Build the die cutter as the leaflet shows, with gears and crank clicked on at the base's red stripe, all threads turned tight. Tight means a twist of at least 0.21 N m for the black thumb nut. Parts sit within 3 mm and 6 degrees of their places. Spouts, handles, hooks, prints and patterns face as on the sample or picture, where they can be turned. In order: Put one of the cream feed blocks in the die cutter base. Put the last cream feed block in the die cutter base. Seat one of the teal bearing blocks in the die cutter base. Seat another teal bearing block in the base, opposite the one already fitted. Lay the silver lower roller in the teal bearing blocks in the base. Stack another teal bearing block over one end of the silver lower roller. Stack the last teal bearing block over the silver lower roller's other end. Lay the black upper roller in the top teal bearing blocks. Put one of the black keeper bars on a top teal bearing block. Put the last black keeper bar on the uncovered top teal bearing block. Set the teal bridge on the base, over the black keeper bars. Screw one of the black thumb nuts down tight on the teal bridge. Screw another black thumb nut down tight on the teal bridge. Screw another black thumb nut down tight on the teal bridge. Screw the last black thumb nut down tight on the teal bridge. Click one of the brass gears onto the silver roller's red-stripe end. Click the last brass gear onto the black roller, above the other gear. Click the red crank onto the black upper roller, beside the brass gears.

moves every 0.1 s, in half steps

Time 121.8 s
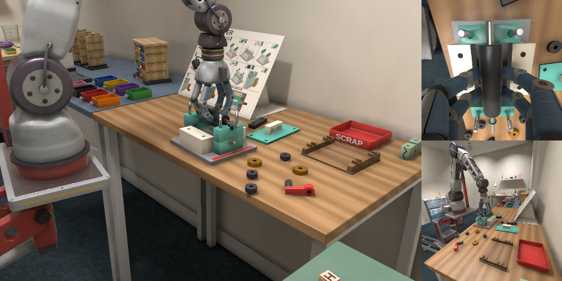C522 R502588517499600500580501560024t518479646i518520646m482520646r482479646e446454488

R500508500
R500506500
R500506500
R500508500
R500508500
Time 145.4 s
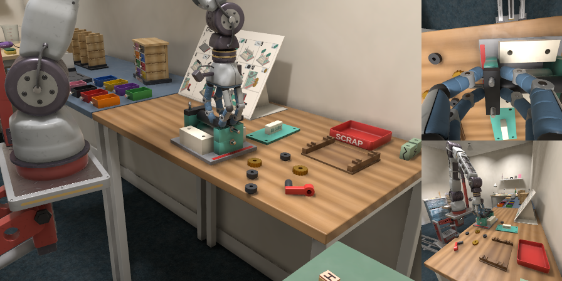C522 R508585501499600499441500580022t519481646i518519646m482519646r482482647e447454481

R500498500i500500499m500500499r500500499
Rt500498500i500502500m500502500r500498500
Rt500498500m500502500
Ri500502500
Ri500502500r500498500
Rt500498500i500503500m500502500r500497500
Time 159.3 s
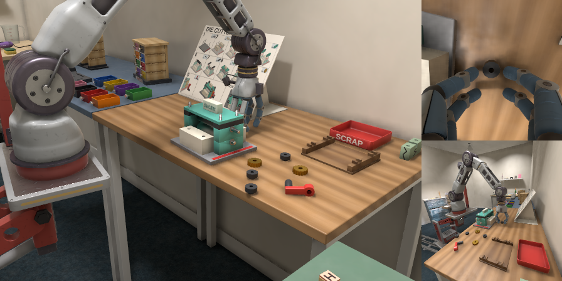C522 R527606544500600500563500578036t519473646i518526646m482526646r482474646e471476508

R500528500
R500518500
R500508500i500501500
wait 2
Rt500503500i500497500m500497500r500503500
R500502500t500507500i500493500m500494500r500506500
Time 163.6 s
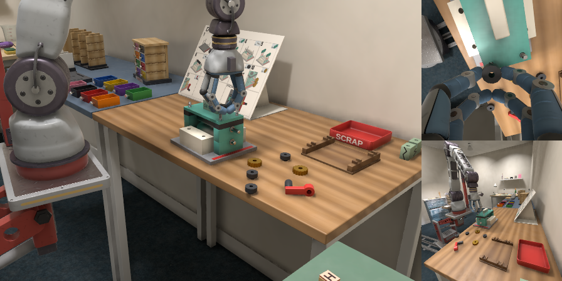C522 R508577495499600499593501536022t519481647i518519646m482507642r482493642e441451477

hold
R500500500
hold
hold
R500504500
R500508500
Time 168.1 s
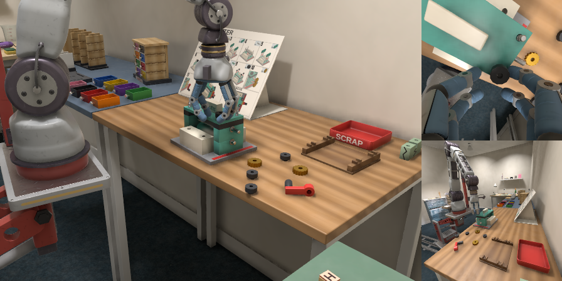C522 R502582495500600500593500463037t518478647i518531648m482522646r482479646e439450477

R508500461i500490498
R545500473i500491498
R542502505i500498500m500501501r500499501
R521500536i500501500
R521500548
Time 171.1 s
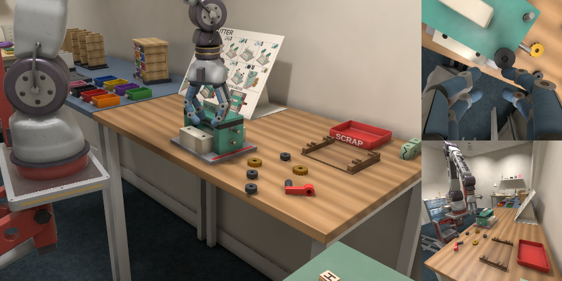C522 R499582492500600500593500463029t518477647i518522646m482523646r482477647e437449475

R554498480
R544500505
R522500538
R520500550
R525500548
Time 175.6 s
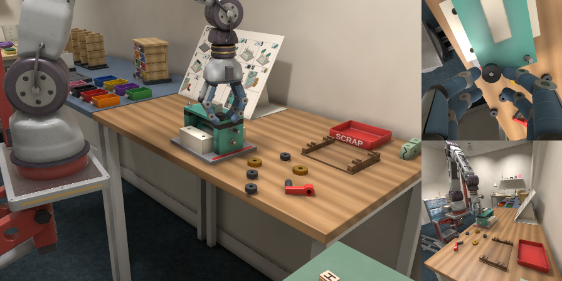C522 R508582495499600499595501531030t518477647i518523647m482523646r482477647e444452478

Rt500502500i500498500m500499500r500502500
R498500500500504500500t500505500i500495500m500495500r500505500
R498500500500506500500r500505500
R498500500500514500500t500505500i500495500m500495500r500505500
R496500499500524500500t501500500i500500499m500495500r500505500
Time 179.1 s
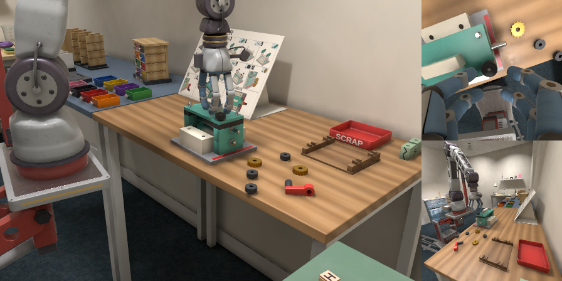C522 R504575496500600499538499407045t518470646i518531646m482524646r482476645e436449477

R520476475500460500500i500501500m500509501
R515492480500444502500
R517502480500436502500r500498500
R522506475500434500500
R525508470500434500500r500499500
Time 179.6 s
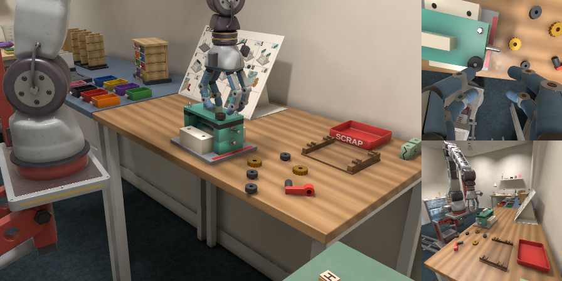C522 R509574490499600500580500440046t518470646i518531646m482530646r482470646e438450475

R525510468498432500500
R527512468498432500500
R527510468500434500500
R527510468500434500500
R525508468500434500500
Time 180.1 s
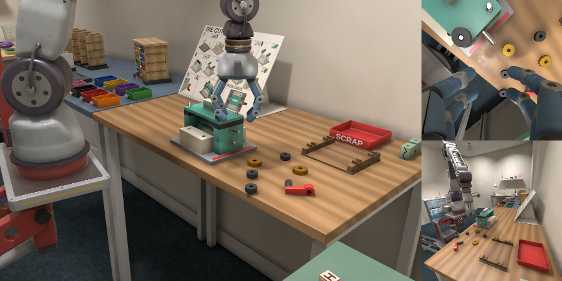C522 R517576481499600500600501498046t518470646i518531646m482530646r482470646e444452473

R525510468500432500500
R525510468500432500500
R524510473500434500500
R520512477498434500500
R518512478498434500500
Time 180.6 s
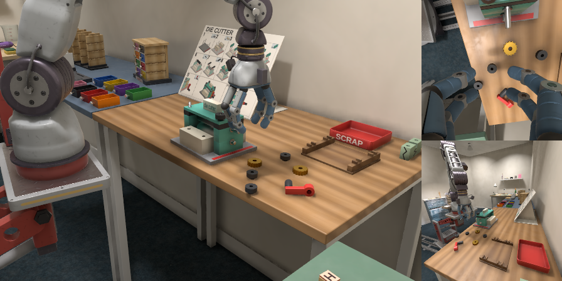C522 R523579474499600499582501557046t518470646i518531646m482530646r482470646e451454470

R515514480500434500500
R515520480500442500500
R517526480500456500500
R518544478500474500500
R518562478
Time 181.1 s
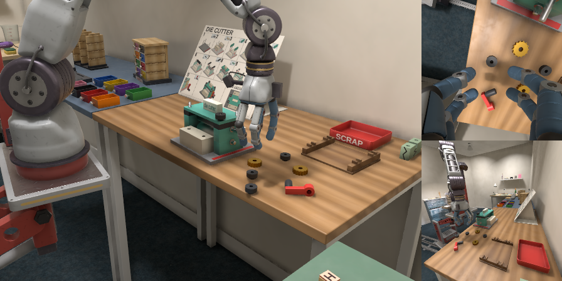C522 R527588468499600500553501585046t518470646i518531646m482530646r482470646e458458468

R510560487
R505544495
R500524498
hold
hold
hold
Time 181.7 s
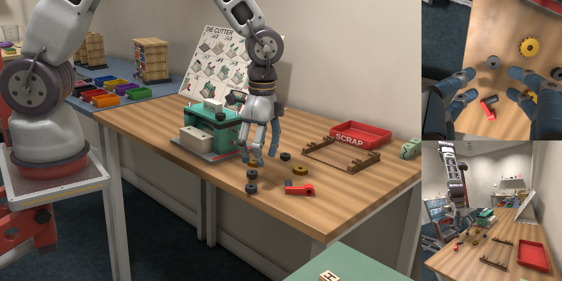C522 R528596467499600500553501585046t518470646i518531646m482530646r482470646e465462467

R502510502t500502500i500497500m500498500r500502500
R502522502t500503500i500495500m500496500r500504500
R502536502t500512497i500482495m500482495r500518495
R502544502t500501500i500499500m500499500r500501500
R502544502i500503501m500503501
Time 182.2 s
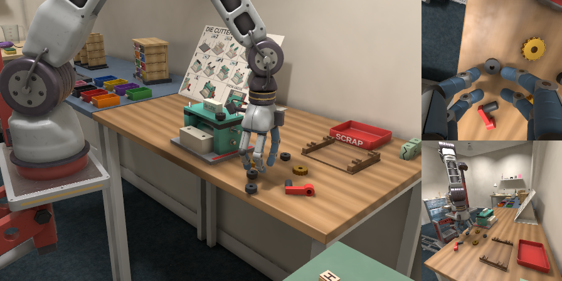C522 R529603467499600500553501585027t518477645i518520644m482520644r482481644e470465468

R502536500t500495502
R500526500i500503501r500496501
R500518500
hold
hold
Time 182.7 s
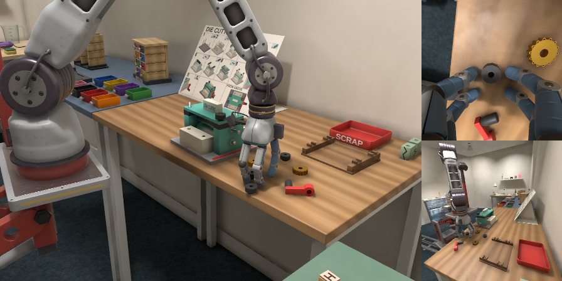C522 R529609468499600500553500585039t518472647i518527646m482527646r482473646e474469468

R500502500
hold
Rt500502500i500499500m500499500r500501500
Rt500505500i500495500m500495500r500505500
Rt500508500i500492500m500492500r500508500
Rt500510500i500489500m500490500r500511500
Rt500503499i500497499m500497499r500503499
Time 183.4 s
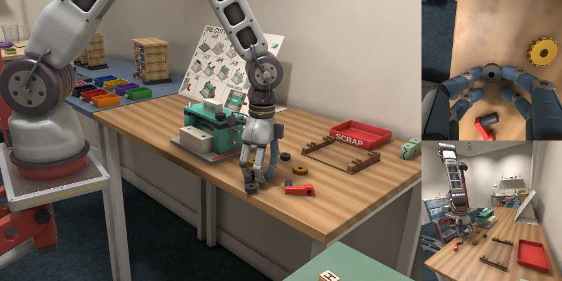C522 R529609467499600500553501585024t518480647i518520647m482519646r482481646e474469468

Rt500506498i500492498m500492498r500508498
Rt500510496i500487495m500488495r500511495
Ri500486496m500488496r500512496
R500498500t500510497i500485495m500491497r500509497
R498486500t500510497
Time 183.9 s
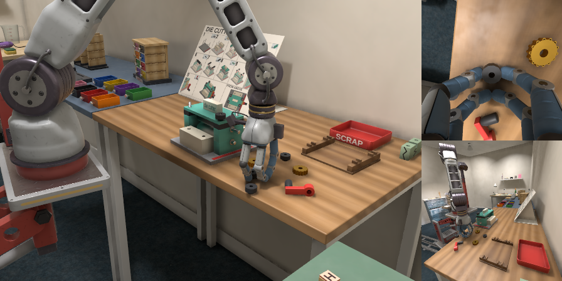C522 R529609468499600500553501585021t518482646i518519646m482507642r482493642e474469468

R500468500
R499452504
R498440510
R497436518
R498440524500498500500
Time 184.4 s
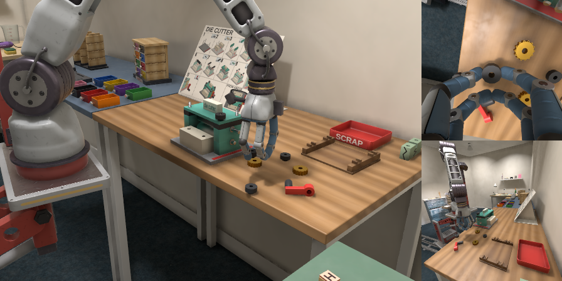C522 R528595470500600500553500585021t518482646i518519646m482507642r482493642e466462469

R497448530500490500500
R497456532500478502500
R496462538500460502500
R495466544500444500500
R494466554500436500500
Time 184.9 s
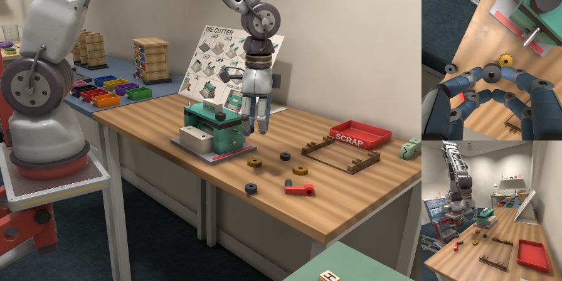C522 R527584480500600499521501598021t518482646i518519646m482507642r482493642e458458473

R492466566500434500500
R490466573500434502500
R492466578502436502500
R492466578502436500500
R490466577502436500500
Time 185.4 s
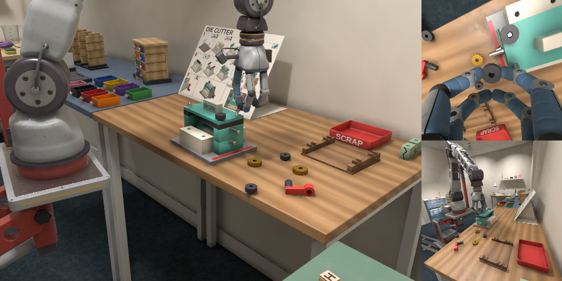C522 R525574501500600499461500592021t518482646i518519646m482507642r482493642e452455479

R491468571500436500500
R492476562500442500500
R495494542502464500500
R499510522502486502500
R500512510
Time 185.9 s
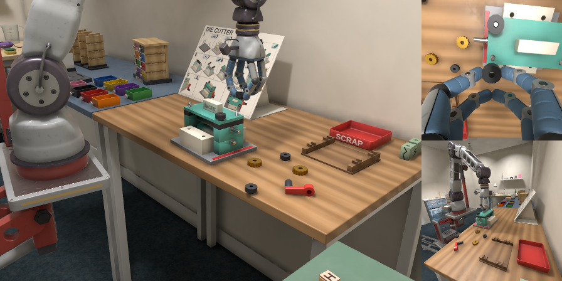C522 R523572513499600499431499573021t518482646i518519646m482507642r482493642e450455484

R499504504500500500500
hold
hold
R495514493
R489526490
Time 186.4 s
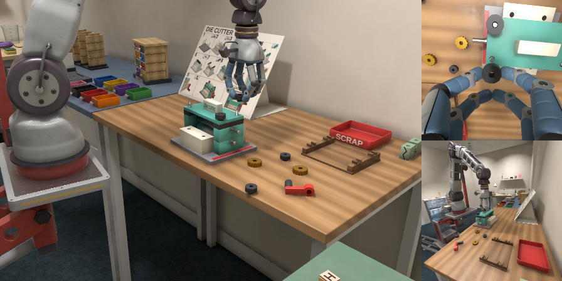C522 R523574512499600499432500573021t518482646i518519646m482507642r482493642e451456484

R489530490
R491524493
R495514495
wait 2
R500500500
R500504500
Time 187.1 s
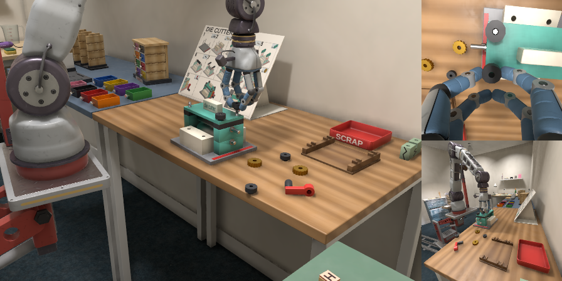C522 R521578511499600500432500573021t518482646i518519646m482507642r482493642e452456485

R500508500
R502512500
R502512500
R500510500
R500510500
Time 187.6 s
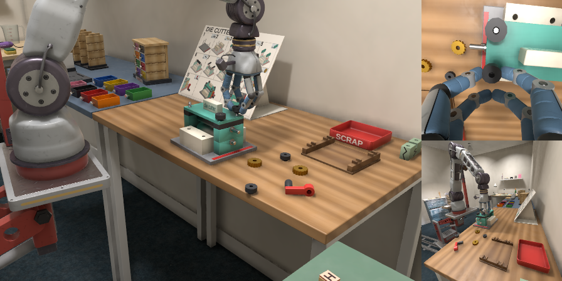C522 R521581511499600500432500573021t518482646i518519646m482507642r482493642e453457485

R500512500
R500510500
R500506500
R500500500
hold
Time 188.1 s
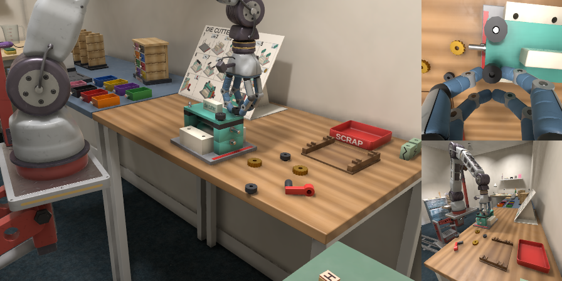C522 R521582511499600499432500573021t518482646i518519646m482507642r482493642e454457485

hold
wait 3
R500500498500516500500
R503500494500536500500
R503502492500552498500
R504502490500560498500
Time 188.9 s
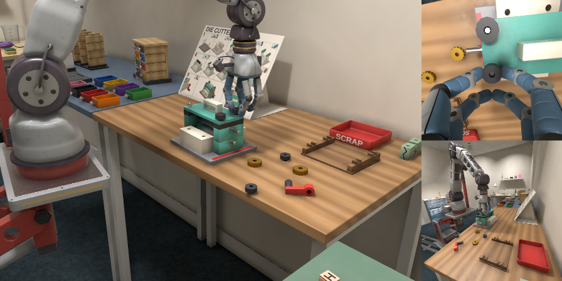C522 R522582510499600500450500587021t518482646i518519646m482507642r482493642e454457485

R502500490500564500500
R502502490500562500500
R501502494500540500500
hold
hold
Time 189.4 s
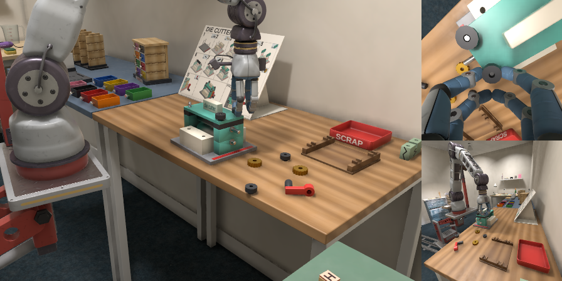C522 R522582508499600500490500599021t518482646i518519646m482507642r482493642e454457484

hold
R500500500t500505498i500492498m500499500r500501500
R504500501t500501500i500499500m500499500r500501500
R518500503t500499500i500501500m500501500r500499500
R529502507
R525502520t500499500i500501500m500502500r500498500
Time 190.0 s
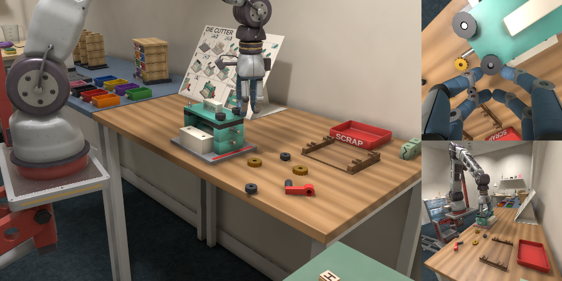C522 R526582509499600500490500599023t518481646i518520646m482508642r482492642e457459485

R509500530t500497500i500503500m500506501r500494501
R486500514t500497500i500504500m500511503r500489503
R462500494t500497500i500502500m500511503r500489503
R446500494r500493502
R443500499i500499500
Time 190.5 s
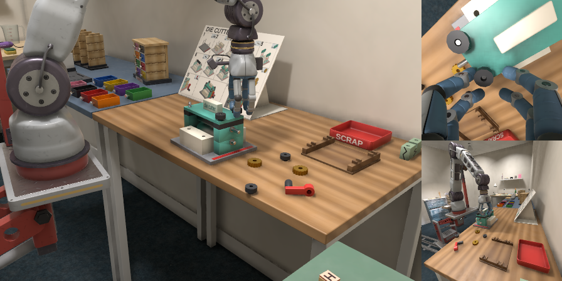C522 R519582511500600499489501599036t518471648i518523646m482519645r482481645e454457485

R468500475t502507498
R496500447t501506498
R522500463t500502500
R541500496m500500501r500499500
R552502504t500499501m500498500
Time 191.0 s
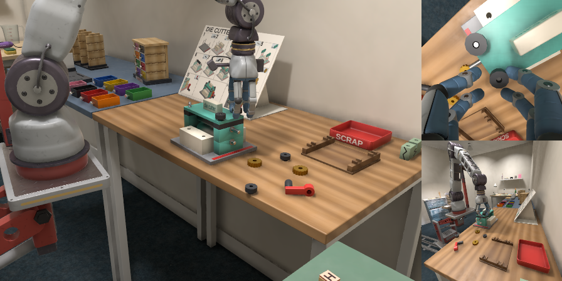C522 R522582506499600500489500599035t518478646i518529647m482521646r482480645e453457483

R555500501t500499500
R532500525i500491499
R504500553
R476500537i500498500m500501500r500499501
R457500501i500501500m500502500r500498501
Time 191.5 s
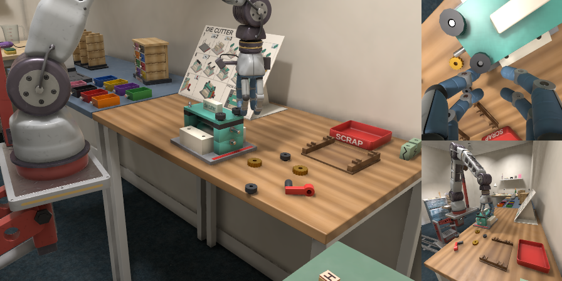C522 R525582512500600499489501599031t518475647i518521646m482521646r482479646e457459486

R446500494
R445500500t501505499
R470500475t501507499
R496500447t500506499
R524500463t500501500
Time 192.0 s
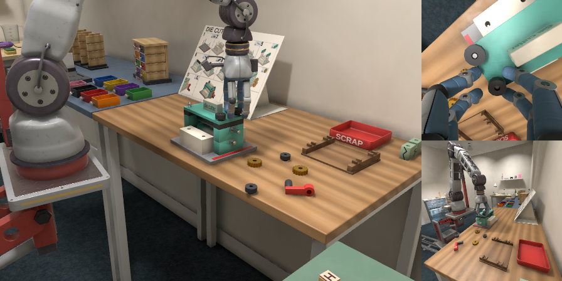C522 R518582505500600500489500599028t519478646i518523647m482525647r482478646e451455483

R543500497t500499500
R552502504
R553500500i500495499
R530500525i500492498
R502500553i500493499
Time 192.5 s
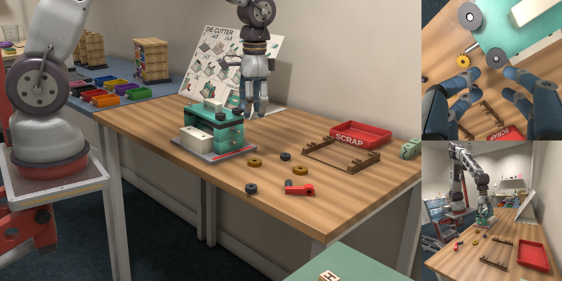C522 R528582509499600500490500599030t519477647i518523646m482523646r482478646e458459484

R476502537i500498500
R459500504
R446500494i500501500
R446500498t501505499
R470500475t501508498
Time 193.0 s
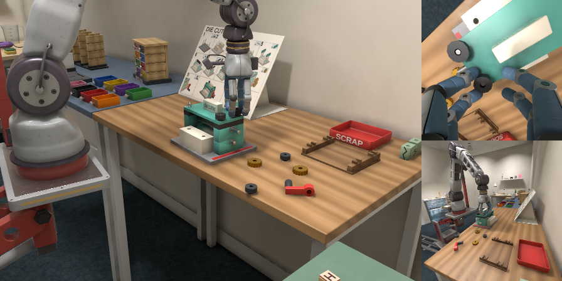C522 R517582511500600499489501599031t519476647i518523646m482523646r482478646e452456485

R496500447t500505499
R522500463t500501500
R541500498t500499500
R552502506m500499500
R555500497t500499500
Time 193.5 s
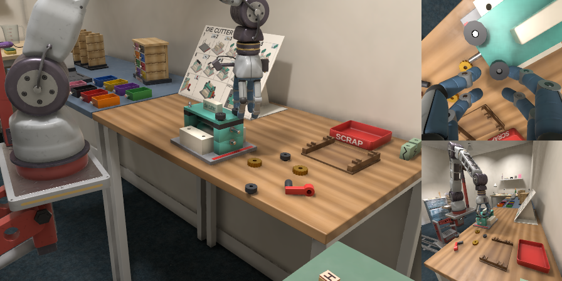C522 R525582505499600500489500599036t519477646i518529647m482523646r482478646e455458483

R535500493i500492499
R513500496i500492499
Ri500498500
hold
R499500506i500501500
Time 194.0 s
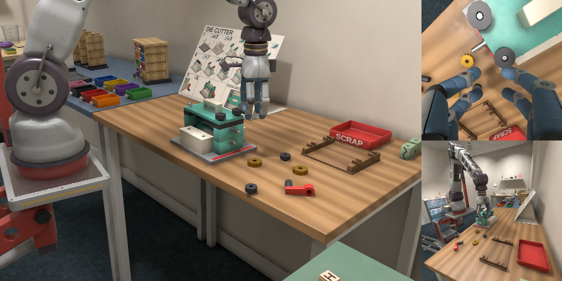C522 R528582505499600500490500599029t519477646i518522647m482523646r482478646e458459483

R497500534
R489500557
R474500536
R459498502
R446500494
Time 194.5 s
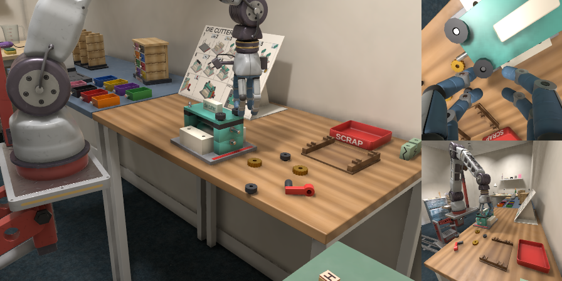C522 R522582511500600499489501599035t518471647i518523646m482523646r482478646e455458486

R443500499t501505499
R470500475t501508499
R498500447
R524502463t500501500
R541500496
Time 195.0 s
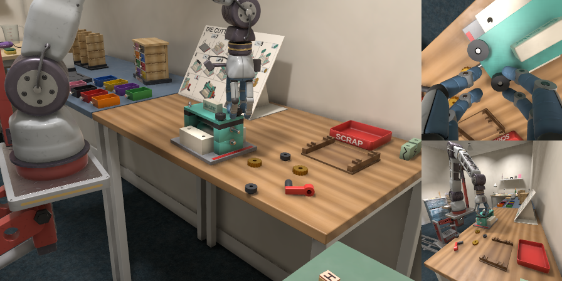C522 R519582505499600500489500599030t519478647i518525647m482524647r482477647e452456482

R550500504t499499500
R555500501
R532502525t500499500i500492499
R502500553i500493499
R474500536i500498500
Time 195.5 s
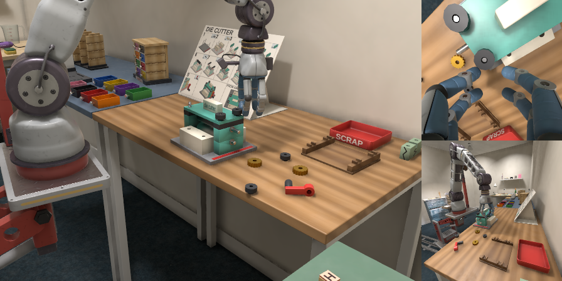C522 R526582512499600499489501599029t518477647i518522647m482523647r482477647e458460486

R459500502
R446500494i500501500
R445500500t501505499
R470500475t501508499
R496500447t500506499
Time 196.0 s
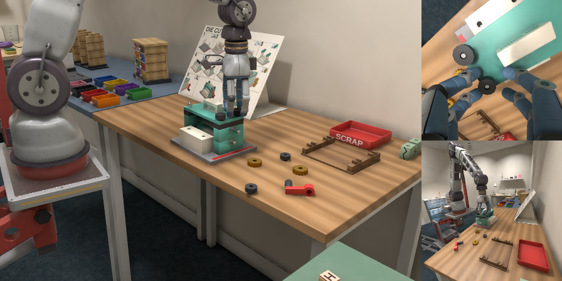C522 R517582508500600499489500599029t519478647i518523647m482523647r482477647e451456484

R522500463t500501500
R543500497t500499500
R552502504
R555500501
R530500525i500492498
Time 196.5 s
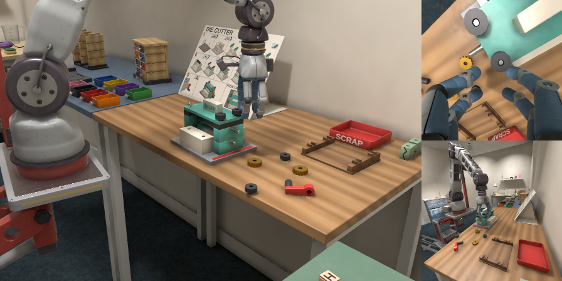C522 R528582506499600500490500599032t519477647i518525647m482523647r482477647e457459483

R502500553i500493499
R476502537i500498500
R459500504i500501500
R446500494
R443500499i500501500
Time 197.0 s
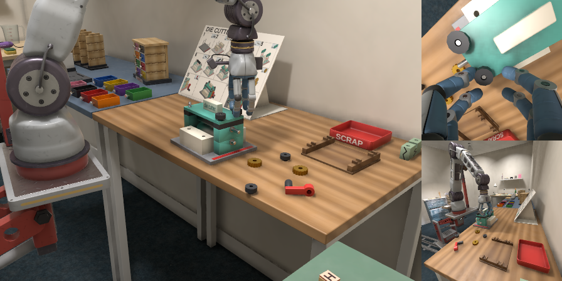C522 R519582511500600499489501599035t518472648i518523646m482523647r482477647e454457485

R468500475t501508498
R496500447
R524502463t500501500
R543500497
R552500504t499499500
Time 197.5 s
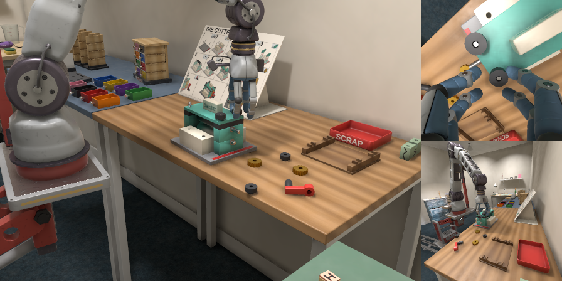C522 R522582506499600500489500599035t519478647i518529648m482523647r482477647e453457483

R553500498
R529502509t500499500i500492499
R500500524500496500500i500493499
R476500525500474500500i500498499
R464500512500450500500
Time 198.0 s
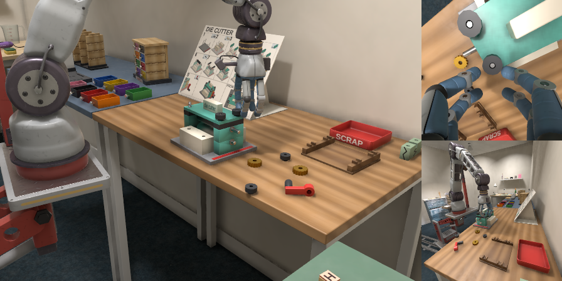C522 R524582509499600500476500597029t519477646i518522646m482523647r482477647e457459485

R472500508500440500500i500501500
R487500508500442500500
R497502506500464500500
hold
R500500500500498500500
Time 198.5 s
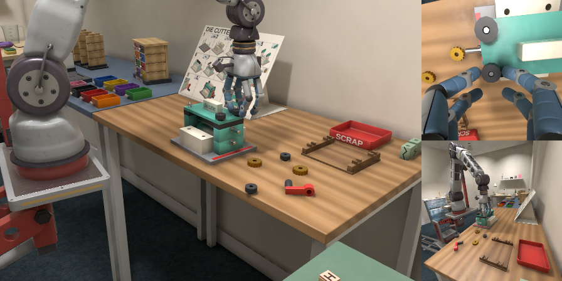C522 R522582510499600499446500584030t519477646i518523646m482523647r482477647e454457485

hold
hold
R500500500500504500500t500501500i500499500m500498500r500502500
R500500498500508500500t500505500i500496500m500495500r500505500
R502500498500514500500
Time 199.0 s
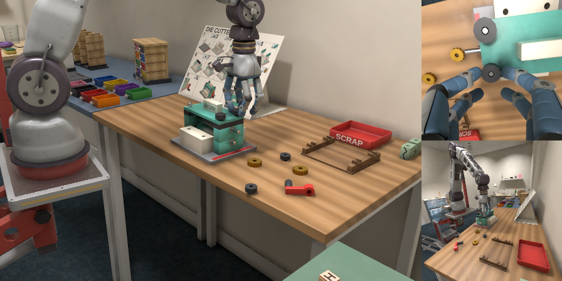C522 R522582510499600499449500586025t519480647i518521646m482520647r482480647e454457485

R503500496500524500500t500505500i500496500m500495500r500505500
R503500494500544500500t500499500i500500501m500495500r500505500
R502500490500562500500t500502500i500498500m500499500r500501500
R502502490500570500500t500515494i500480492m500482492r500518492
R500500490500570500500t500528486i500463479m500467480r500534480
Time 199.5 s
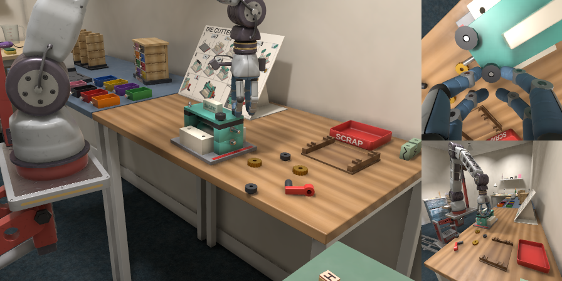C522 R522582508499600499496501600022t518481647i518518646m482508643r482493643e454457484

R500500490500570500500t500534480i500455470m500461472r500539472
R498500489500572500500t500532482i500458473m500471480r500529480
R496498489500572500500t500532483i500458474m500472482r500528481
R495498491500572500500i500457473
R493498493500572500500m500471481
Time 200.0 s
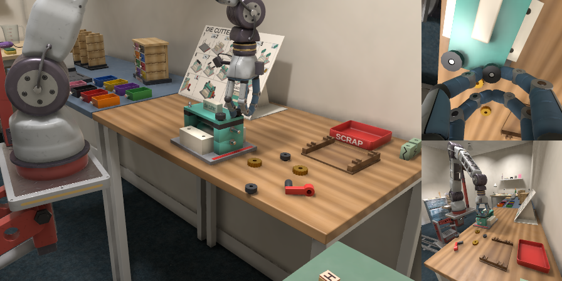C522 R521582505499600499559501581020t518482646i518518646m482505641r482496641e454457483

R493498493500570500500
R491498493500570500500t501531484i500458474m500472482
R491498494500572500500
R488498496500574500500t501530484i500458475m500473482r500527482
R490498498500570500500i500459475
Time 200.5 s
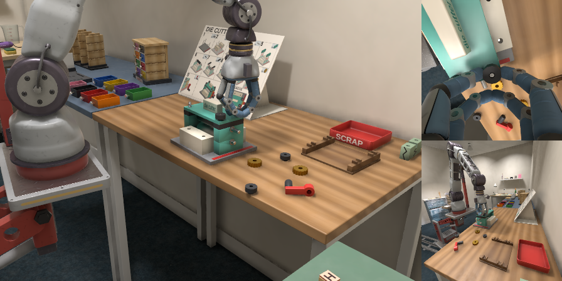C522 R519582504499600500596501528019t518483646i518518646m482505641r482495641e452456482

R492498499500552500500t501530485m500474483r500527483
R495498495500534500500t500527486i499460476m500474484r500526483
R497498495500526500500i499461477m500475484r500525484
R497498495500524500500t500525487i499462478m500476485r500524485
R497498495500524500500t500525488i499462479m500477486r500523486
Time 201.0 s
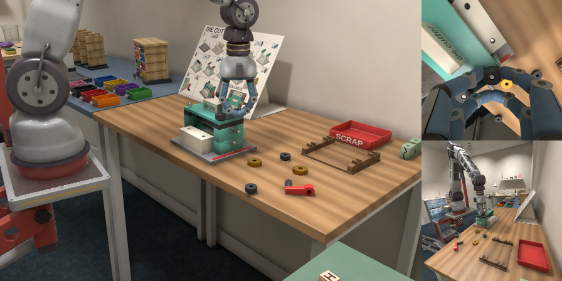C522 R517582504499600500600501499019t518484646i518518646m482505641r482495642e451455482

R497498493500524500500t501524488i499463479
R497498493500516500500
Rt501524488i499463480m500478487r500522487
hold
hold
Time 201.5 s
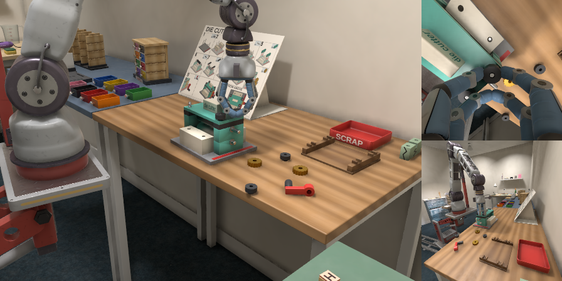C522 R517582504499600500599501489019t519483646i518519646m482505642r482495642e451455482

R502498498500486500500t500512495i500480492m500489494r500512494
R504494499500468500500t501500500i500499500m500499500r500501500
R510490500500434500500t500499500i500501500m500501500r500499500
R514486500500402500500
R515490504500388500500t499500499m500500499r500500499
